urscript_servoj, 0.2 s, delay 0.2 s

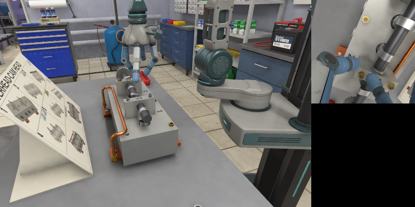R joints 10 -31 -7 106 0 81 19, 497 74 194, 1 0 -100, 100 4 1, 20, tips 0 -19 158, 124 0 138, 0 20 158, -124 0 138. Torso joints 546. Base. Camera 386 738 413, 8 -88 -47, -100 -8 -3
servoj([0.1816, -0.5465, -0.1288, 1.8483, -0.0013, 1.4142, 0.3282])
rq_move(223)
set_thumb([0.000, -0.019, 0.158])
set_index([0.124, 0.000, 0.138])
set_middle([0.000, 0.020, 0.158])
set_ring([-0.124, 0.000, 0.138])
set_torso([0.546])
set_base([0.000, 0.000, 0.0000])

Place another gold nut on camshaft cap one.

servoj([0.1231, -0.6442, -0.2080, 1.9250, -0.0096, 1.4200, 0.2410])
set_thumb([0.000, -0.019, 0.157])
set_middle([0.000, 0.020, 0.157])
set_base([0.000, 0.000, 0.0003])
